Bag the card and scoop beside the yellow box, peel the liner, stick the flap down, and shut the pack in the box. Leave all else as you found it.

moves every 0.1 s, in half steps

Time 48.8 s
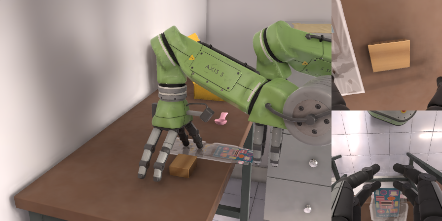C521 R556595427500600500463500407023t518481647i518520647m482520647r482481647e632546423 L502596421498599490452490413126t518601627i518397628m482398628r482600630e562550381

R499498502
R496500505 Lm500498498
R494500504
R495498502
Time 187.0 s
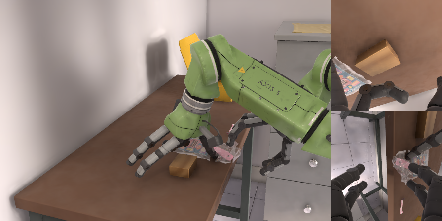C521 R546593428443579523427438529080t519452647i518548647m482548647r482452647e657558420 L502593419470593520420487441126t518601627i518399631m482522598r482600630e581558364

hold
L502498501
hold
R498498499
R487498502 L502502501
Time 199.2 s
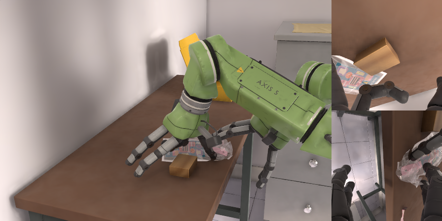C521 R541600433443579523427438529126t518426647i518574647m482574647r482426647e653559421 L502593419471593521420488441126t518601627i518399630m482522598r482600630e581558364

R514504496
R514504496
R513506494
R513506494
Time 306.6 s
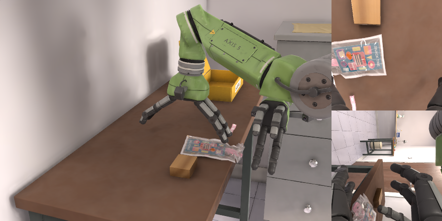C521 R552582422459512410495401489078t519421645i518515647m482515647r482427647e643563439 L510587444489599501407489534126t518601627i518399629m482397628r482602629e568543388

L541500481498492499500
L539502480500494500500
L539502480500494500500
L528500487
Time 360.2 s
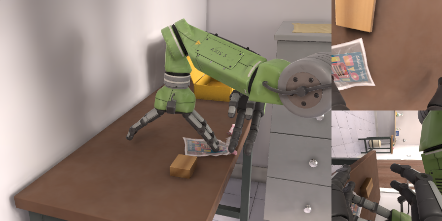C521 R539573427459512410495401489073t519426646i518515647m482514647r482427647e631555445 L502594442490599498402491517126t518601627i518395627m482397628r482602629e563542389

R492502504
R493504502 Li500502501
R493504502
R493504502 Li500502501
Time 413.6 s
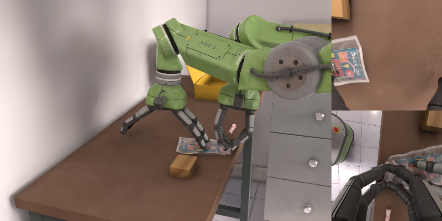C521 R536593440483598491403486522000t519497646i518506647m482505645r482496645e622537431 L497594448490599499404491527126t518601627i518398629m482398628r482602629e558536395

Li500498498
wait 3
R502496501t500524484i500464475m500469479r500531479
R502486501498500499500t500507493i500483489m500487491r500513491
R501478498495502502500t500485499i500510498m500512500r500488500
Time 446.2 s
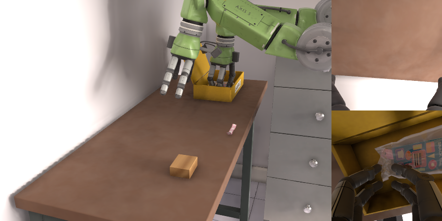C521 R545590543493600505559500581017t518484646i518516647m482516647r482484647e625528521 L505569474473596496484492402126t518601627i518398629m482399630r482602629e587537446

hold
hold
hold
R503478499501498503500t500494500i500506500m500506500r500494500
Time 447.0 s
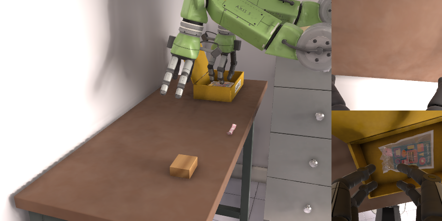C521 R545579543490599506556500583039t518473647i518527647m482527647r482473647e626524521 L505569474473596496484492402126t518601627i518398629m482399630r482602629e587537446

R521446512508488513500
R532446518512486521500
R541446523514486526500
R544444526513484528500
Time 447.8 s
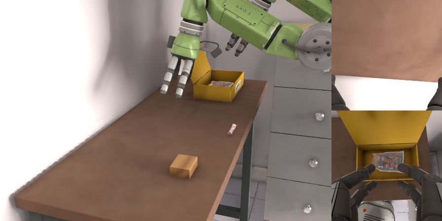C521 R559556552454587518537500593040t518472647i518528647m482528647r482472647e652535518 L505569474473596496484492402126t518601627i518398629m482399630r482602629e587537447

R511488506
hold
R500500500
hold
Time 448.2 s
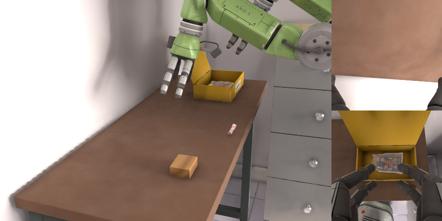C521 R559556552453587518536500593040t518472647i518528647m482528647r482472647e654536518 L505569474473596496484491402126t518601627i518398629m482399630r482602629e587537447

hold
R468486512499500497500e454492516 L534498535497506490500
R434474525498500495500 L566500572493512483500
R413466535498502493500 L580502592493516478500
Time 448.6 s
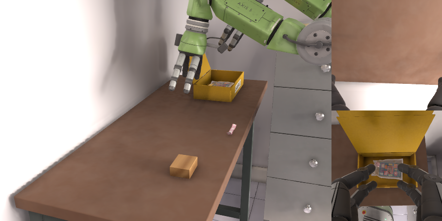C521 R550553556456588517536500593040t518472647i518528647m482528647r482472647e646533521 L514569483480598494478490403126t518601627i518398629m482399630r482602629e588535449

R415468536498502493500 L580504592492516476500
R417464532498500495500 L581500590492516476500
R417462530497500497500 L578500585493516476500
R417464530499500496500 L564514565496512482500
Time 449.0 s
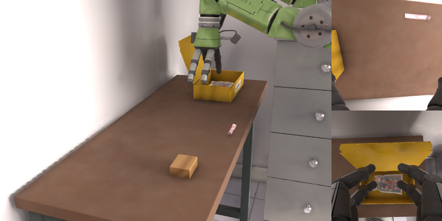C521 R532547563461591515537500593040t518472647i518528647m482528647r482472647e628518528 L529570501495599490466489407126t518601627i518398629m482399630r482602629e590527458

R419466531499502496500 L544528543496508486500
R434480523499500497500e434438523 L522544521e495504513
R456498516498500499500 L508550507
R485524507500500500500 L504540501
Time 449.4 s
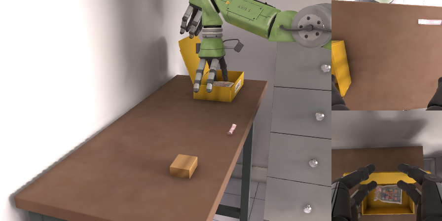C521 R520545567464592514537500593040t518472647i518528647m482528647r482472647e614504532 L533579505500599489463489408126t518601627i518398629m482399630r482602629e591528461

R504540499501500503500 L504528499
R513546494505500510500e507528498 L504518499e497532503
R515540495508500520500 L503514499
R515528495511500529500
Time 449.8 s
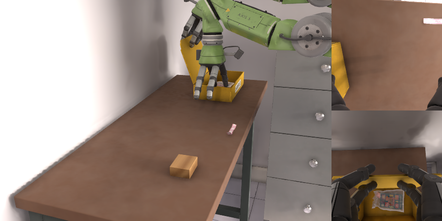C521 R521552567456588518537500593040t518472646i518528646m482528647r482473647e619511531 L534583505499599489463490408126t518601627i518398629m482399629r482602629e591533461

R514520496513500534500 Lm500498499
R510510497515500537500r500499500
R510504497516500538500 L502500501m500499499
R510500497516500540500
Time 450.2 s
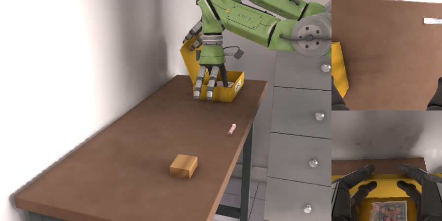C521 R523554566435571526537500593040t518472646i518528646m482528647r482472647e632530526 L534583505500599489463490408126t518601627i518398629m482397628r482602629e591533461

R510500497516500540500
R510500497514500539500
R510500495515500537500
R515500495511500529500
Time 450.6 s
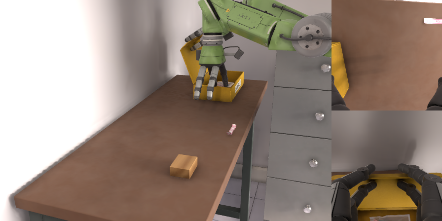C521 R524554566419549532537500593040t518472646i518528646m482528647r482472647e643544521 L534583505500599489463490408126t518601627i518398629m482398629r482602629e590533461

R517500493508500520500 Lm500499499
R519502494
R520508492
R517512493
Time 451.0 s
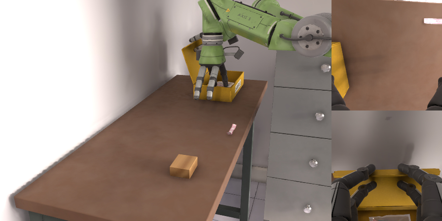C521 R528555564417544533537500593040t518472646i518528646m482528647r482472647e650549519 L534583505500599489463490408126t518601627i518398629m482398629r482602629e590533461

R513514494
R510516495
R510516497
R507512498 Lm500498499
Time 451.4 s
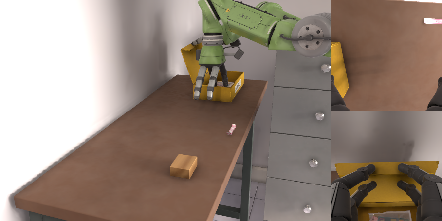C521 R529557564416543533537500593040t518472646i518528646m482528647r482472647e652551518 L534583505499599489463490408126t518601627i518398629m482398629r482602629e590533461

hold
hold
Lm500501501
Lm500502501
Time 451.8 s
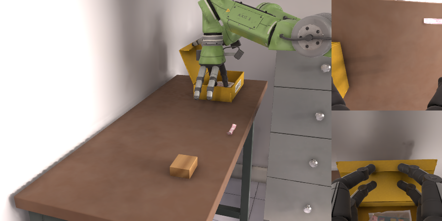C521 R529558564416543533537500593040t518472646i518528646m482528647r482472647e652551518 L534583505499599489463490408126t518601627i518398629m482396628r482602629e590533461

Li500499499
R503502499 Lm500502501
R505498498499500497500
R520480492496500488500 L503502499
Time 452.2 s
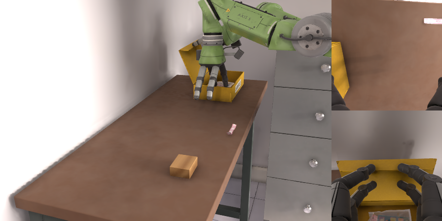C521 R530558563417544533537500593040t518472646i518528646m482528647r482472647e652551518 L534583505499599489463490408126t518601627i518398629m482398629r482602629e590533461

R527458488491500478500i500500501 Lm500501500
R508430496487500470500 L501502498
R481420506486500467500 L501502498
R460420516487502466500i500500499 Lm500499499
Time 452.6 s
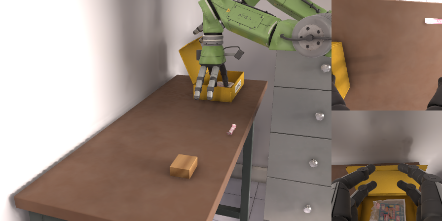C521 R530545563428564529537500593040t518472646i518528647m482528647r482472647e644539521 L534583505499599490463490408126t518601627i518399629m482400630r482602629e590533461

R451436519487500466500i500500499
R441464524488500473500 Lm500498498
R433494527492500480500
R432520529493500483500e419428531 Lm500498498
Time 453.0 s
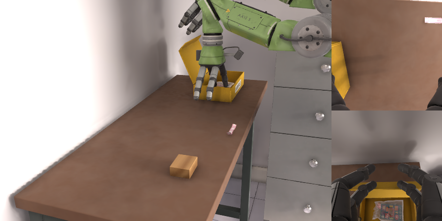C521 R517541568442578523537500593040t518472646i518528646m482528647r482472647e625517528 L533583505499600490463491408126t518601627i518398629m482399629r482602629e591533460

R443534524493500485500e429444528
R472546513494500487500e457474519
R502554501497500490500e487504506 Lm500498498
R522556491497500490500e504522499
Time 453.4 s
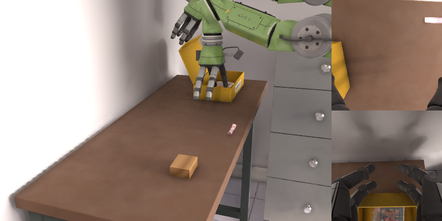C521 R513551570451585520537500593040t518472646i518528646m482528647r482472647e616510532 L533583505500600490463491408126t518601627i518398629m482399629r482602629e591534460

R533546486497500490500e511526498 Lm500497498
R547520481495500490500e519524494
R562502475494500487500 Lm500498498
R571504474495500485500
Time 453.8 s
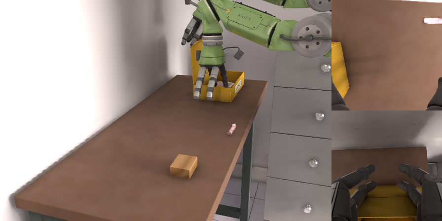C521 R523554566458589517537500593040t518472646i518528646m482528646r482472646e620514530 L533584505500599490463490408126t518601627i518398629m482396627r482602629e591533460

R571496474495500485500 Lm500501500
R571504472495500485500
R569514472495500485500
R566526475495500485500 Li500498499m500499499
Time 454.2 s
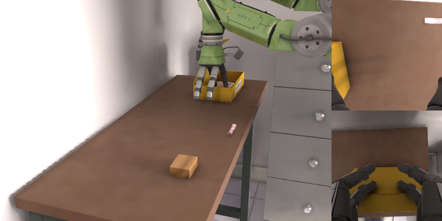C521 R537556560466593514537500593040t518472646i518528646m482528646r482472647e628518527 L534584505500599490463490408126t518601627i518398629m482398629r482602629e590533461

R562536475495500485500
R557546478493500485500
R547546481494500487500 Li500501501
R529530489497500490500
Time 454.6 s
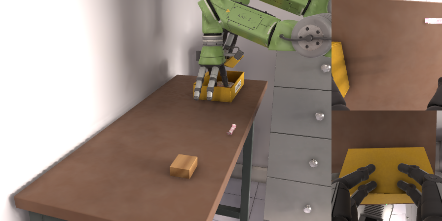C521 R548565556475596510537500593040t518472646i518528646m482528646r482472647e635522525 L534584505500599490463490408126t518601627i518396628m482397628r482602629e590533461

hold
hold
Lm500501500
Li500501500
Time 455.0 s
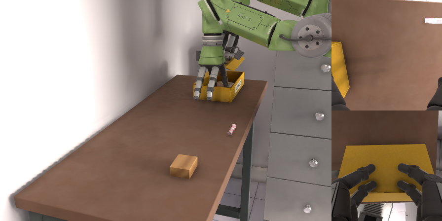C521 R549565556476597510537500593040t518472646i518528646m482528646r482472647e635522525 L534584505500599490463490408126t518601627i518397628m482398629r482602629e590533461

L503498499
L502490494
R505500498 L497482490
R517500493 L493474483m500497498
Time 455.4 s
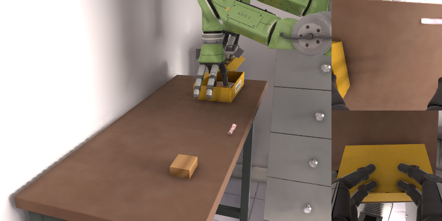C521 R549566556476597510537500593040t518472646i518528646m482528646r482472647e635523524 L533581504500599489463490408126t518601627i518399629m482401631r482602629e590532460

R528500487 L490470473m500497498
R535502485 L489470460
R537506485499502502500e531522490 L485468452500502500500
R532512488502502507500 L482468449
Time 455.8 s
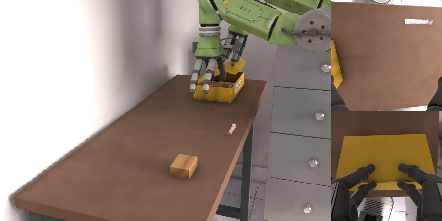C521 R556567553475596510538500592040t518472646i518528646m482528646r482472647e641526522 L530575496499599489462490408126t518601627i518399629m482398628r482602629e590530457

R526516488505500515500 L483472454
R520520490509498522500 L491482471
R517524493512500527500
R519526494512500532500
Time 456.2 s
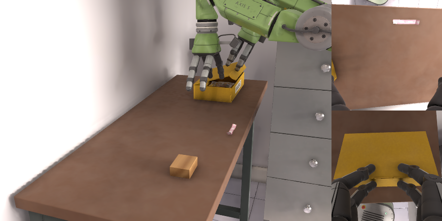C521 R559571551459590517538500593040t518472646i518528646m482528646r482472647e653536518 L528572491500599489462490408126t518601627i518399629m482398628r482602629e590528454

R519524494513500534500
R520524492515500535500
R518522491514500533500
R508516496509500522500
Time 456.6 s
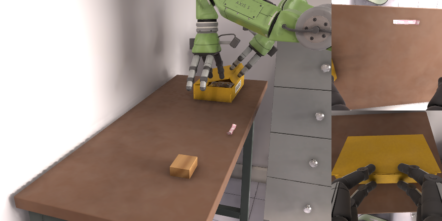C521 R562575550440576525538500593040t518472646i518528646m482528646r482472647e670547512 L528572491499599489462490408126t518601627i518399629m482398628r482602629e589528454

R494508504
R487504508 L500500500
R487506506
R493508502
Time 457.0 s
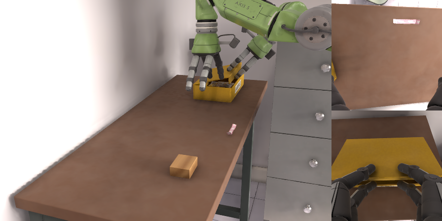C521 R559577551438574525538500593040t518472646i518528646m482528646r482472647e670548512 L527572491499599489462490408126t518601627i518399629m482398628r482602629e589528454

R498508499499500497500
R500506500497500490500
R500502500493500485500
R500500500491500482500
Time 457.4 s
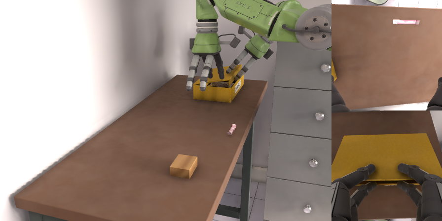C521 R559578551444580523538500593040t518472646i518528646m482528646r482472647e666547513 L528572491499599489462490408126t518601627i518399629m482398628r482602629e589528454

R504502499495500485500
R510504495499500496500
R515504493504500508500
R515510495508500520500
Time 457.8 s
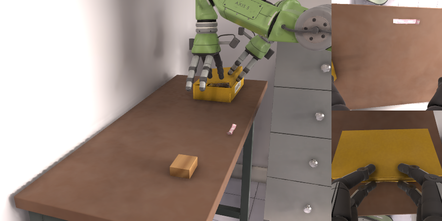C521 R560579551446581522538500593040t518472646i518528646m482528646r482472647e666546513 L528572491499599489462490408126t518601627i518399629m482398628r482602629e589528454

R512514496510500525500
R509518499508500520500
R504522499504500512500
R500520500503500510500
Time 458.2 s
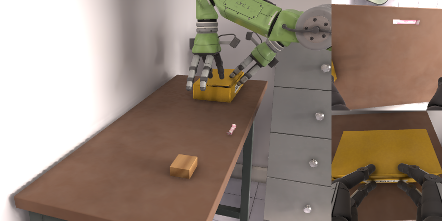C521 R562583550435571526538500593040t518472646i518528646m482528646r482472647e674551510 L528572491499599489462490408126t518601627i518399629m482398628r482602629e589528454

R501516498504500508500
R503510499
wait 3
Ri500500501
R503504499
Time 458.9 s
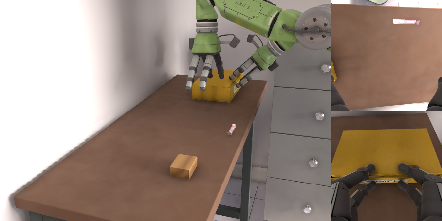C521 R562584550433569528538500593040t518472646i518528646m482528646r482472647e676553510 L528572491499599489462490408126t518601627i518399629m482398628r482602629e589528454

R503506499t500499500
R503510499
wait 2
R502510501
hold
Rt500501500
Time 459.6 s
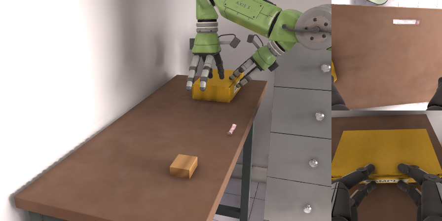C521 R561584550433568528538499593040t519472646i518528647m482528646r482472647e676553510 L528572491499599489462490408126t518601627i518399629m482398628r482602629e589528454

hold
R503506499t500497500i500504500m500504500r500496500
R507494498t500489500i500511500m500510500r500490500
R510480497t500481500i500519500m500515500r500484500
R512466496t500481500i500524499m500517500r500483500
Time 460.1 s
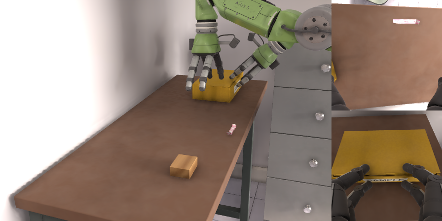C521 R562582550433569528538500593067t519458647i518541647m482539647r482460647e677552510 L527572491499599489462490408126t518601627i518399629m482398628r482602629e589528454

R512458496499500497500t500490500i500513500m500512500r500489500e497494501
R510444495496500492500i500504500e478496507 Le499500502
R510430497493500485500i500498500
R508416496491500478500
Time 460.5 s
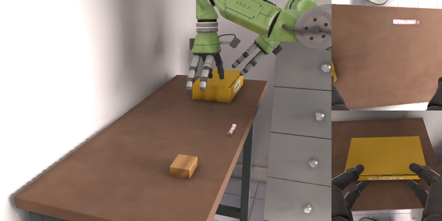C521 R565570549438575525538500593081t519451647i518549647m482548647r482453647e674550511 L528572491499599489462490408126t518601627i518399629m482398628r482602629e589528454

R508408496490500473500
R508406496488500473500
R507414498490500475500
R504446499495500485500
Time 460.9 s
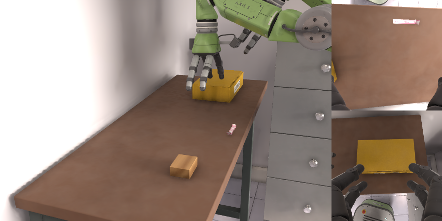C521 R566552549452586520538500593081t519451647i518548646m482548647r482452647e660538515 L528572491499599489462490408126t518601627i518399629m482398628r482602629e589528454

R504480499
R504498499499500497500
hold
hold
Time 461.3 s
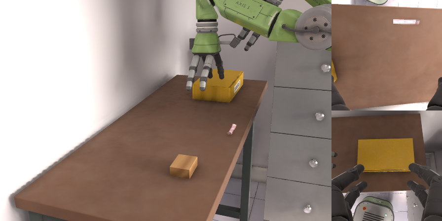C521 R566551549454587519538500593081t519451647i518548646m482548647r482452647e658537516 L528572491499599489462490408126t518601627i518399629m482398628r482602629e589528454

hold
hold
R501500498
R499502497
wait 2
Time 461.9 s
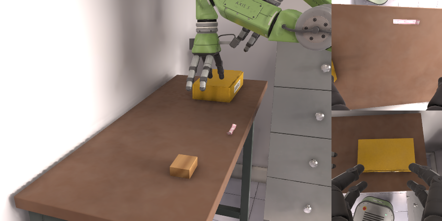C521 R566552548454587519538500593081t519451647i518548646m482548647r482452647e658537516 L528572491499599489462490408126t518601627i518399629m482398628r482602629e589528454

hold
hold
hold
hold
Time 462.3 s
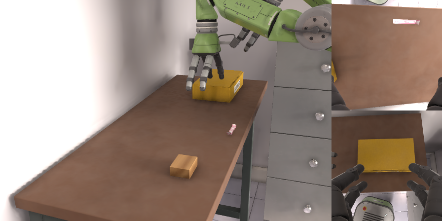C521 R566552548454587519538500593081t519451647i518548646m482548647r482452647e658537516 L528572491499599489462490408126t518601627i518399629m482398628r482602629e589528454

hold
hold
hold
hold
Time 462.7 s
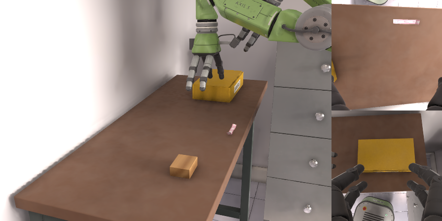C521 R566552548454587519538500593081t519451647i518548646m482548647r482452647e658537516 L528572491499599489462490408126t518601627i518399629m482398628r482602629e589528454

done
